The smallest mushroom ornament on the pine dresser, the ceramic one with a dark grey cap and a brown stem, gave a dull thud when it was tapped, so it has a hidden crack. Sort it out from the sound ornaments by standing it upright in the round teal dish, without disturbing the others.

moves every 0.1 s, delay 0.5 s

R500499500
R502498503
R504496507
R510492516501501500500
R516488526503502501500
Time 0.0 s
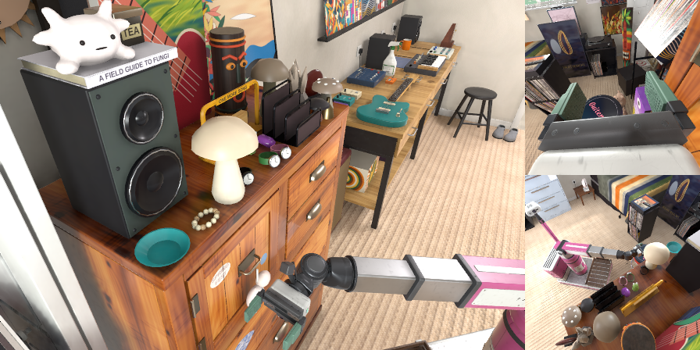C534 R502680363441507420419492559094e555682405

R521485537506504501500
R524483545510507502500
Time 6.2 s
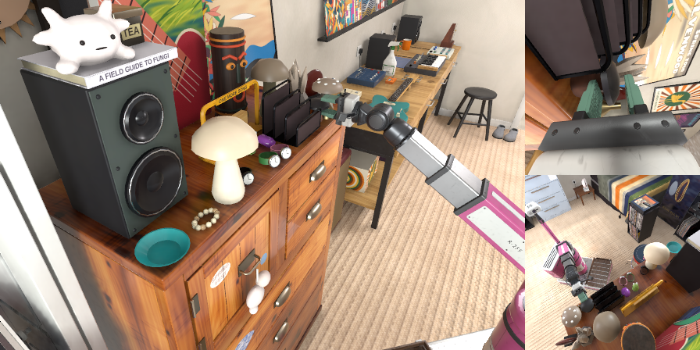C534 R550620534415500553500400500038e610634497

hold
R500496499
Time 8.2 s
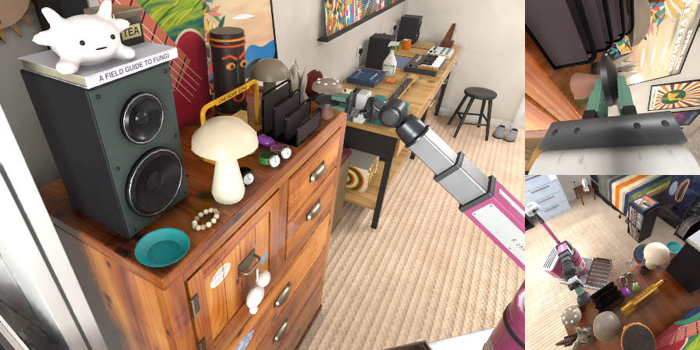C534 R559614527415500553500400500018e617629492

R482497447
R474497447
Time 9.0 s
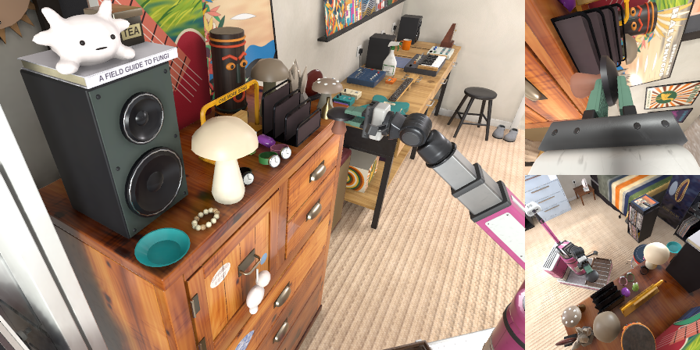C534 R560611491415500553500400500018e621627461

R468499449501500500500
R468499449
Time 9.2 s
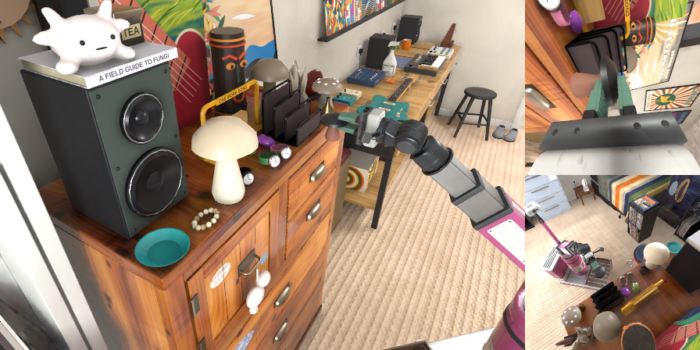C534 R553611480415500553500400500018e616626452

R468499450
R468499450
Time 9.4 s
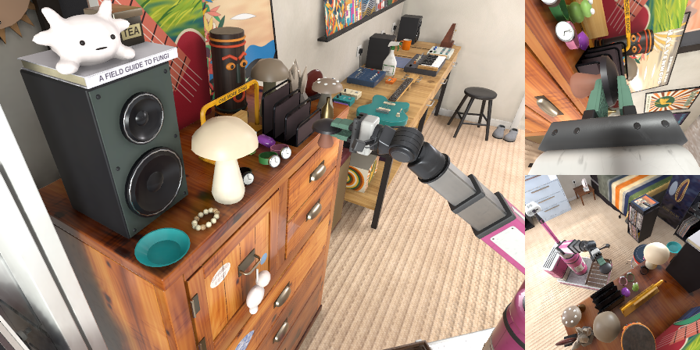C534 R547611470415500553500400500018e610626444

R468500449
R468499449
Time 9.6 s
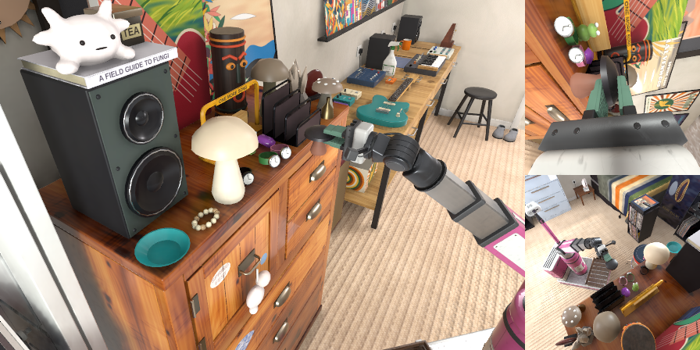C534 R541611460415500553500400500018e604626435

R468499449
R468499450
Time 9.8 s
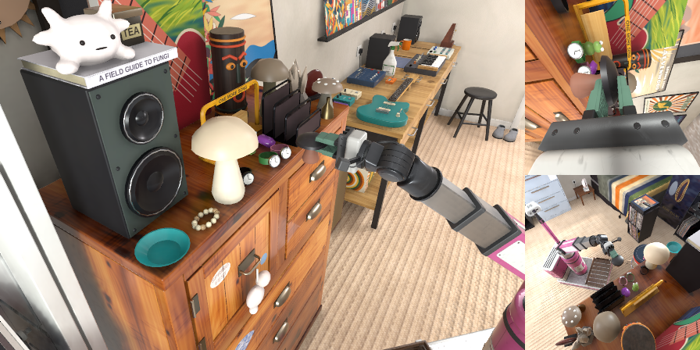C534 R534611449415500553500400500018e598626426

R468500450
R468499450
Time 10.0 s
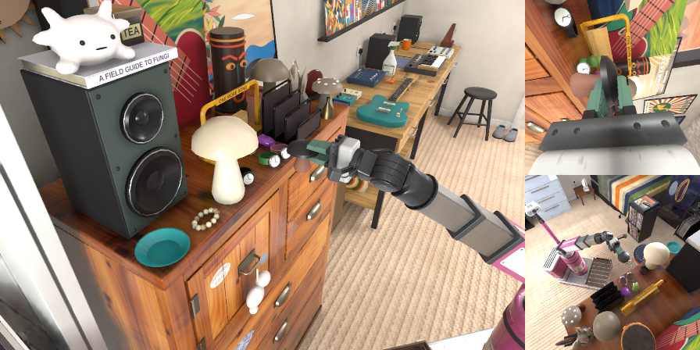C534 R528611439415500553500400500018e592625417

R468499449
R468499449
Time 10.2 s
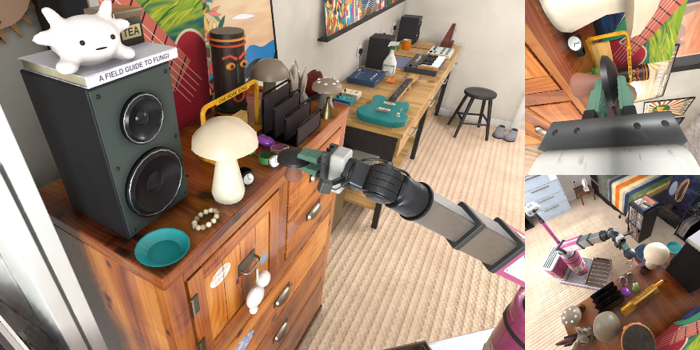C534 R522611429415500553500400500018e585625408

R468499450
R467499451
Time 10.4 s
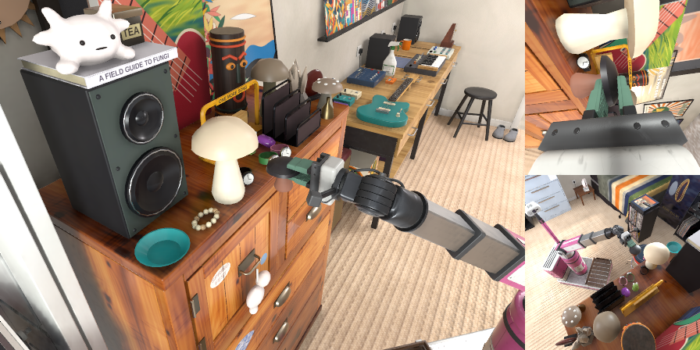C534 R515611419415500553500400500018e579624399

R465500452
R462499455
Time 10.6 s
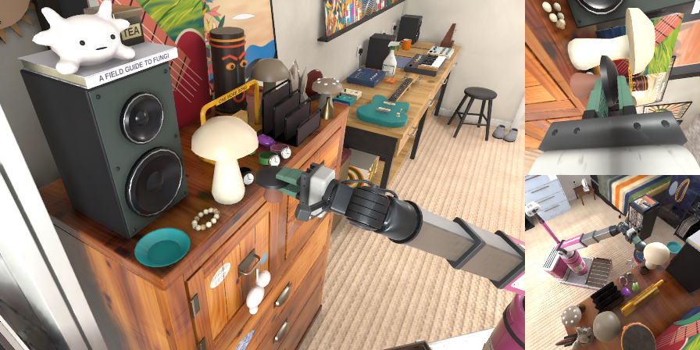C534 R509611408415500553500400500018e573624390

R459500461
R456500470
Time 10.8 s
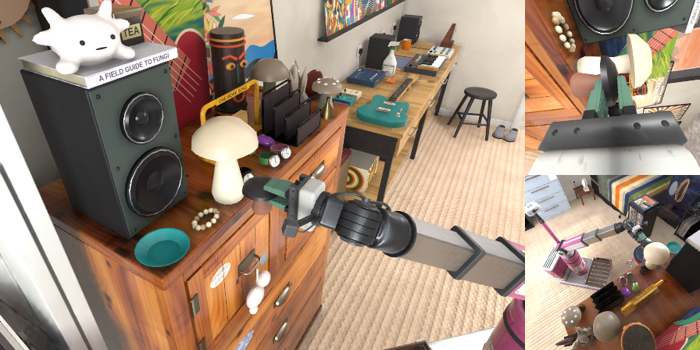C534 R502611398415500553500400500018e566624380

R454501480
R452501491
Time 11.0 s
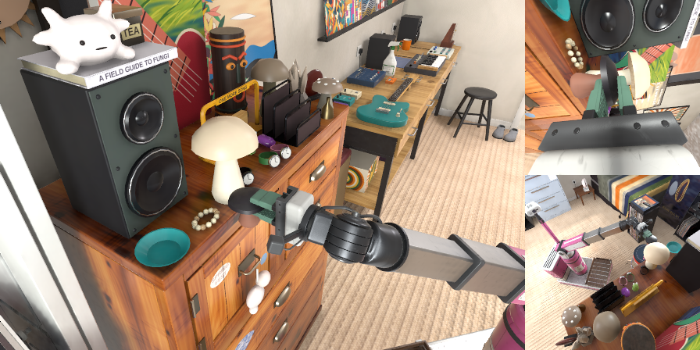C534 R496611388415500553500400500018e560623371

R452502500
R456501508
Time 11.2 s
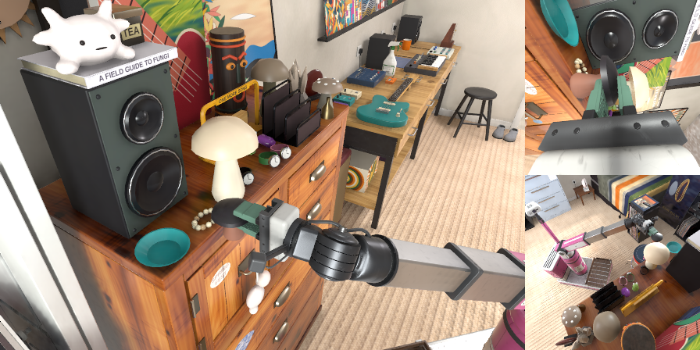C534 R488611379415500553500400500018e552623363

R463501513
R473501513
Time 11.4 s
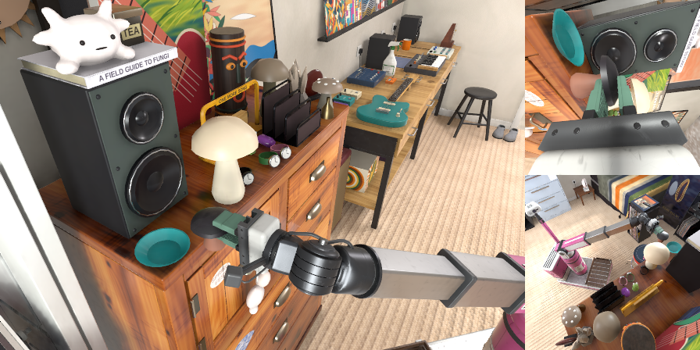C534 R479611373415500553500400500018e544623356

R482501510
R491500506
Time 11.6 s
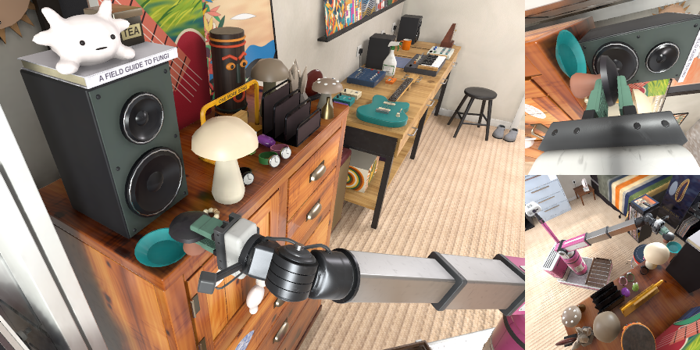C534 R469612372415500553500400500018e534623354

R496499503
hold
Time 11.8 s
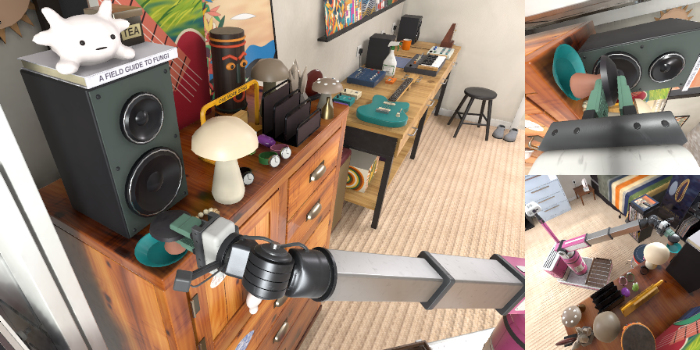C534 R461612373415500553500400500018e525623355

hold
hold
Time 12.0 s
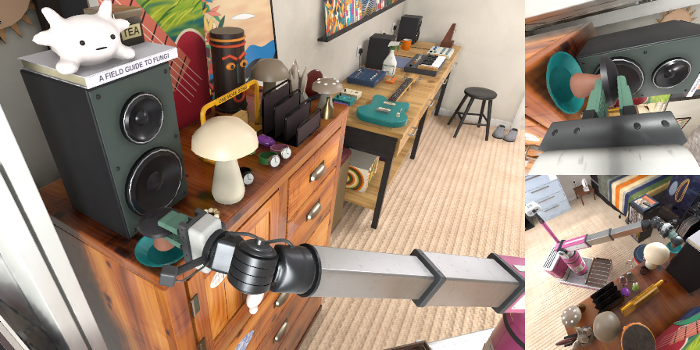C534 R455613376415500553500400500018e520623357

hold
hold
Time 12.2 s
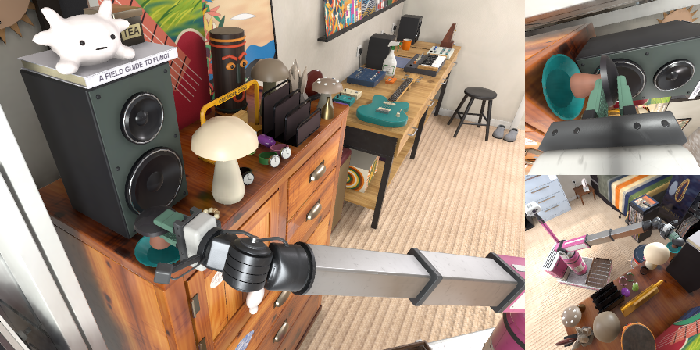C534 R454613377415500553500400500018e517623358

R500499501
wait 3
R501500500
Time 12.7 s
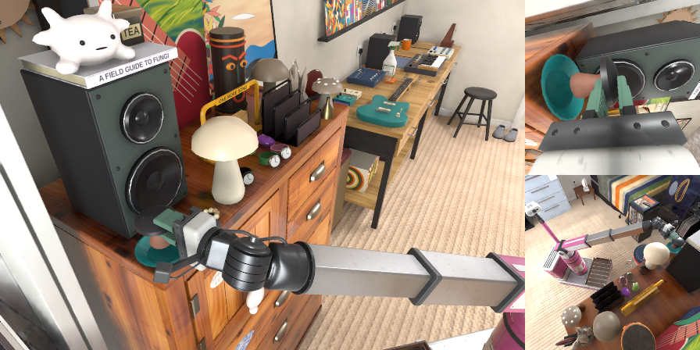C534 R454613377415500553500400500018e517623358

R501502500
R501504500
R501504500
R501503500
R501502500
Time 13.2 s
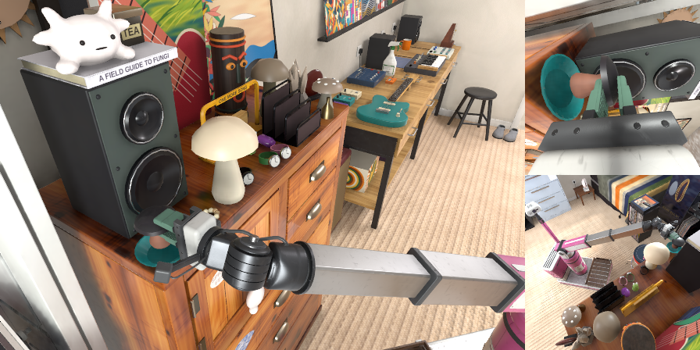C534 R454613377415500553500400500018e517623358

R500502500
R500502500
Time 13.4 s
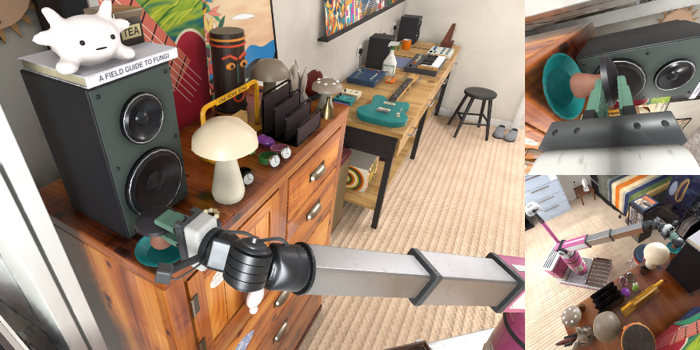C534 R454613377415500553500400500018e517623358

R500502500
R500503501
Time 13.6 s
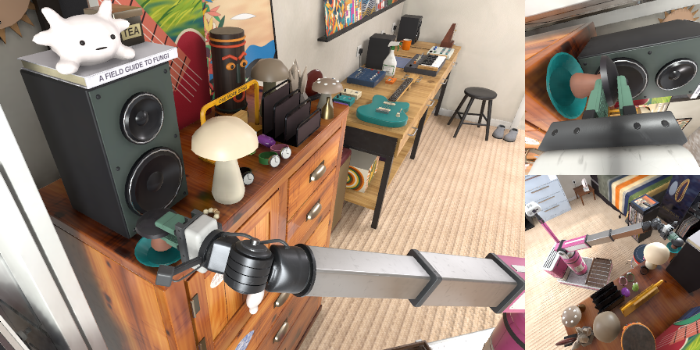C534 R454614377415500553500400500018e518625358

R500499501
hold
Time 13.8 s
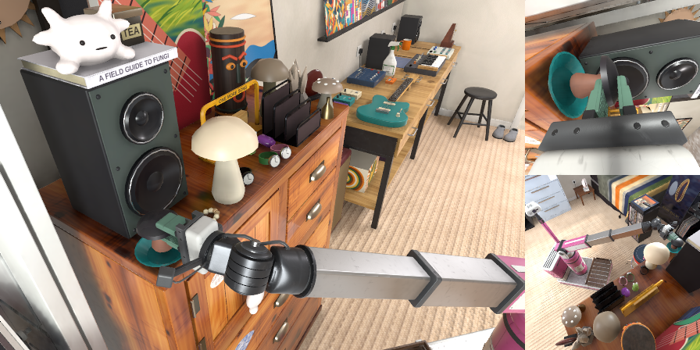C534 R455615377415500553500400500018e518625358

R499499500
hold
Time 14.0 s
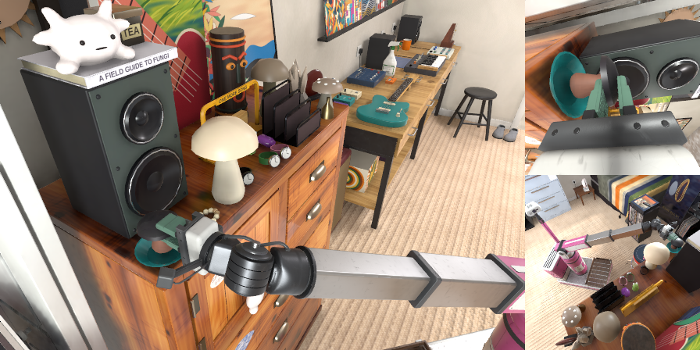C534 R455615377415499553500400500018e518626358

hold
hold
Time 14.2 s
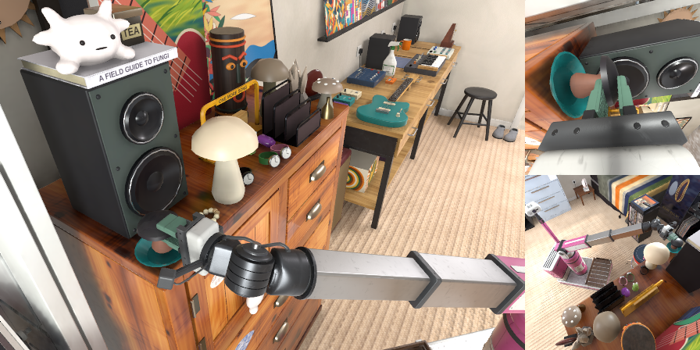C534 R455616377415499553501400500018e518626358

R500499501500500500520
hold
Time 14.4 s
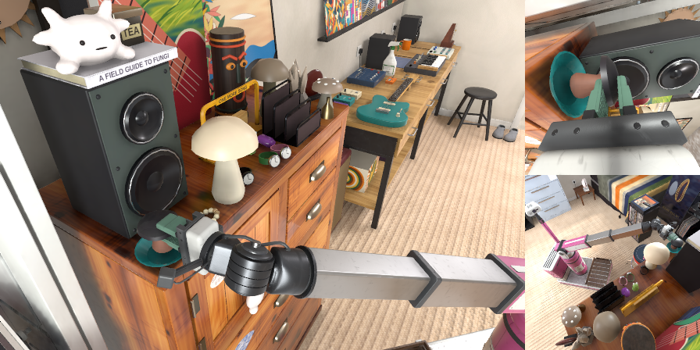C534 R455615377415500553500400500018e518626358

hold
hold
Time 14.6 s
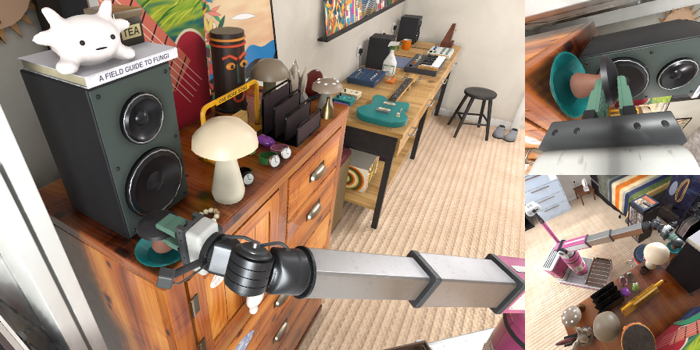C534 R454615377415500553500400500018e518626358

R502499499
R506499496
R513499492
R521500487
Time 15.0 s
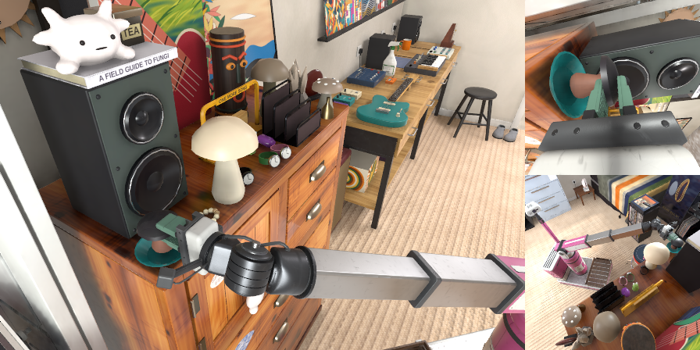C534 R455615377415500553500400500030e518626358

R530500482500500500540
R537499477500500500540
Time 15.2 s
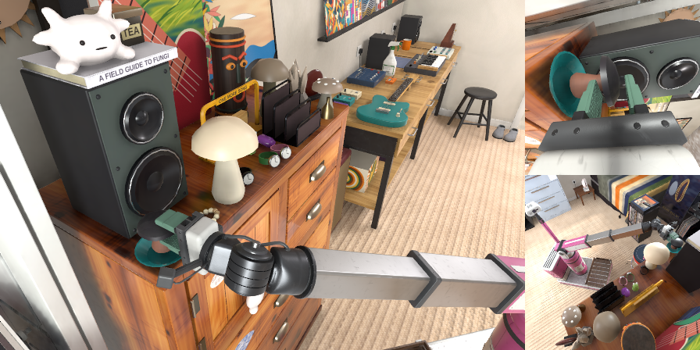C534 R455615377415500553500400500038e518626358

R539499476500500500540
R534499479500500500517
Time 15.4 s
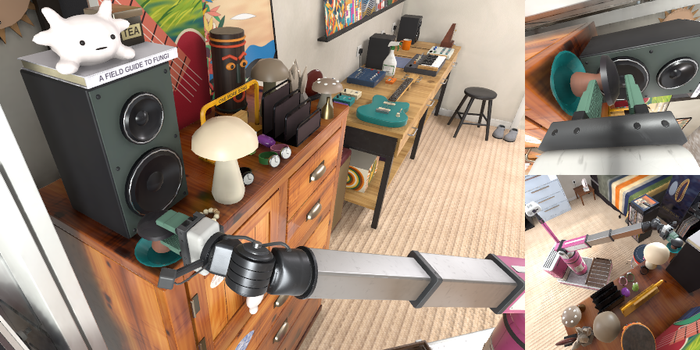C534 R456615376415500553500400500038e519626358

R525499484
R516499490
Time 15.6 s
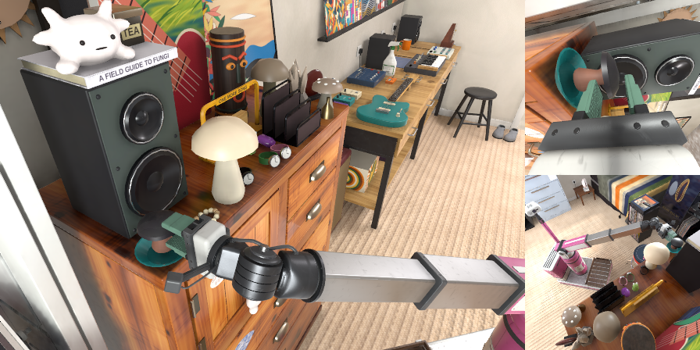C534 R459615374415500553500400500038e523626356

R509499494
hold
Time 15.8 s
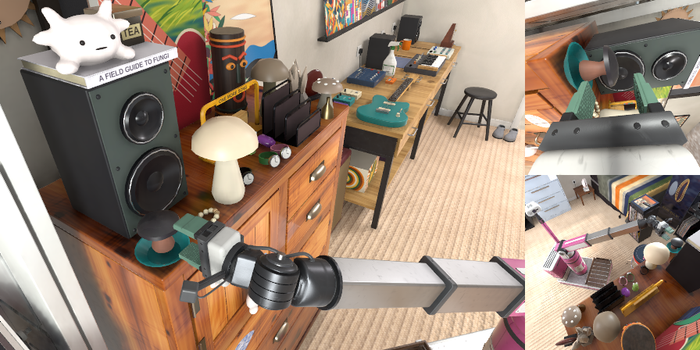C534 R467615369415500553500400500077e530626352

hold
hold
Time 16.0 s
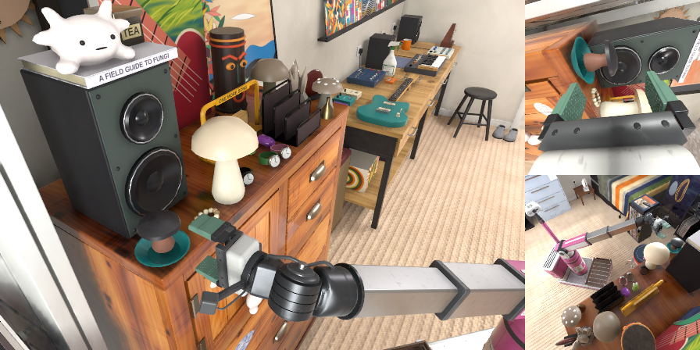C534 R474615365415500553500400500094e537626348

R500500501
hold
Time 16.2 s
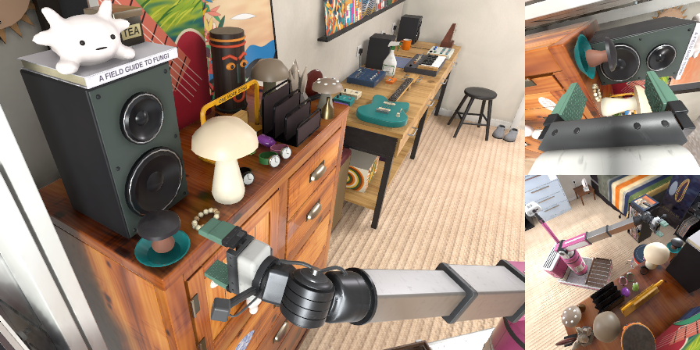C534 R478615362415500553500400500094e540626346

R500500501
hold
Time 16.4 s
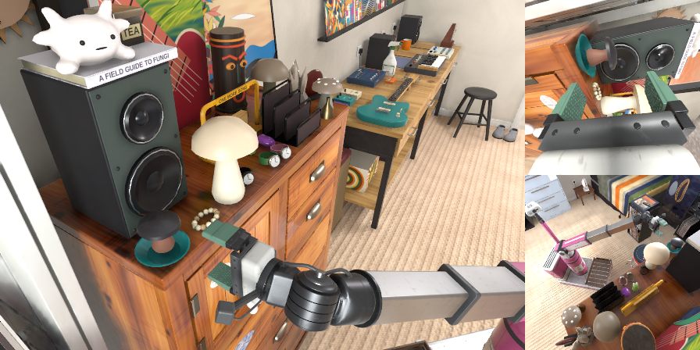C534 R479615362415500553500400500094e541626345

hold
hold
hold
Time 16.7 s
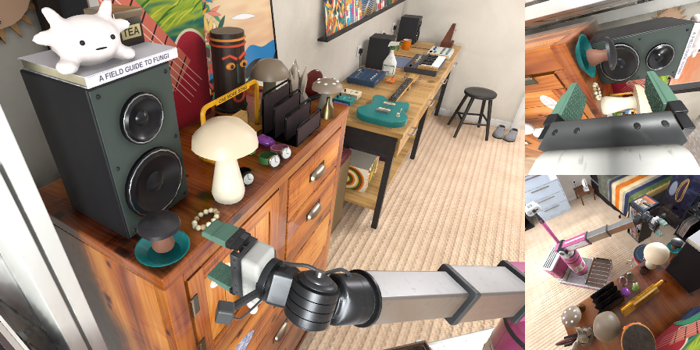C534 R479615362415500553500400500094e541626345

hold
hold
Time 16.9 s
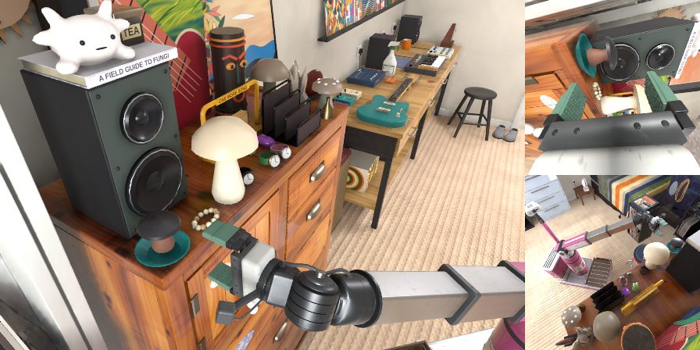C534 R479616362415500553500400500094e541627345

hold
hold
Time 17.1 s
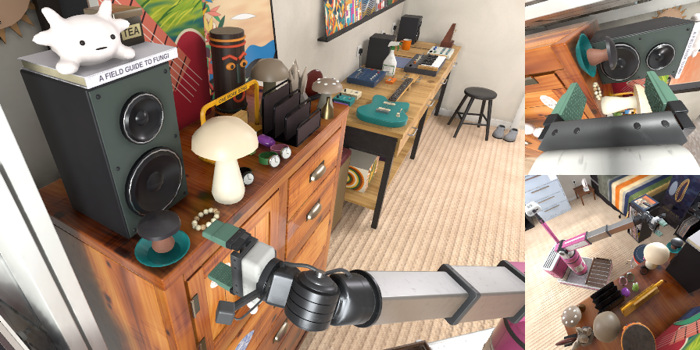C534 R479616362415500553500400500094e541627345

hold
hold
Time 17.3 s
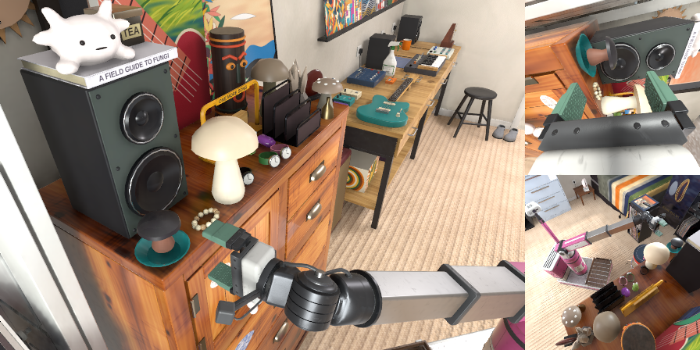C534 R479616362415500553500400500094e541627345

hold
hold
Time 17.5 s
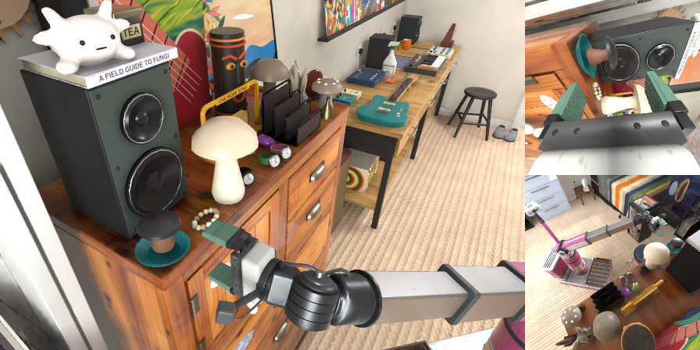C534 R479616362415500553500400500094e541627345

done
